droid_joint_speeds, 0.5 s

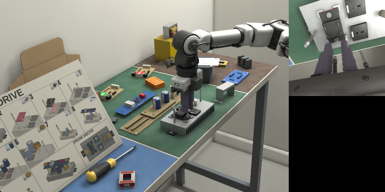R joints 30 95 -79 119 -80 97 69, 601 210 79, 0 0 -100, 36 -93 0, 17. Torso joints 616. Base. Camera -306 831 697, 79 -41 -46, -49 -87 -7

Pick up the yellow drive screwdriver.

[0.02, 0.12, -0.07, 0.00, 0.07, -0.12, 1.36, 0.85, 0.001, 0.000, 0.000, 0.000]
